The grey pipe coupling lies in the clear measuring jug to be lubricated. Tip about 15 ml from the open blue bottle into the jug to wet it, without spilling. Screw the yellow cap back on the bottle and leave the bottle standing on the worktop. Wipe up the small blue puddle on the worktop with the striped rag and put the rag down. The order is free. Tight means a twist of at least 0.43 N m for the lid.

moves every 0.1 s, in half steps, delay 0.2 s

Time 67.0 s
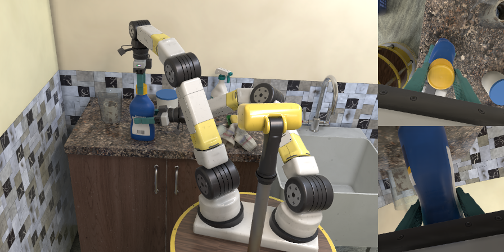C530 R446710636403518515485500401062e579657585 L452677635500600500504500600048e497621560

hold
hold
hold
hold
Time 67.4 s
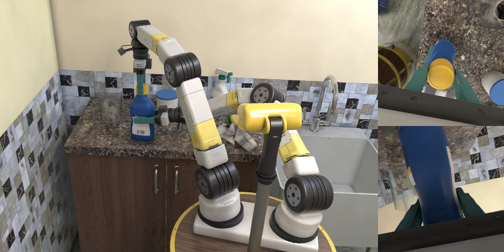C530 R446710636403518515485500401062e579657585 L452677635500600500505500600048e497621560

hold
hold
hold
hold
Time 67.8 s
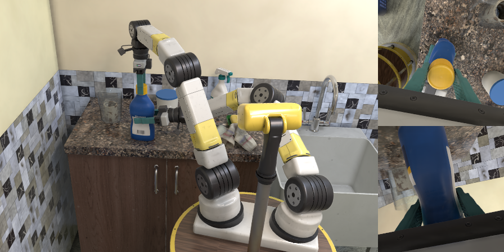C530 R446710636403518515485500401062e579657585 L452677635500600500505500600048e497621560

hold
hold
hold
R501498494500490502540 L502510496500512500536
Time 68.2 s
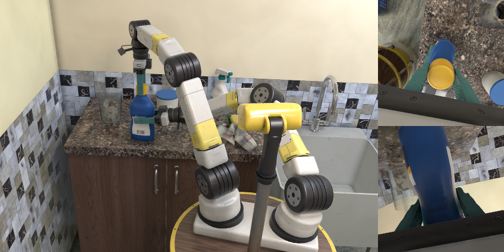C530 R446710636403518515485500401062e579657585 L452677635500600500505500600048e497621560

R501498494500490502540
R501498494500490502540
R501498494500490502540
R501498494500490500540
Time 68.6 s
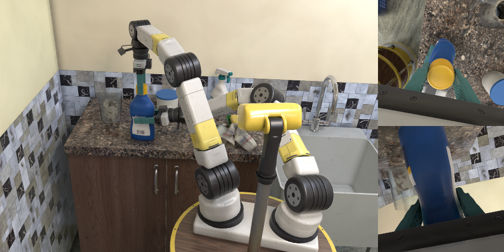C530 R446710636403518515485500401062e579657585 L452677635500600500505500600050e497621560

R503496492502494500529
hold
R502498498
hold
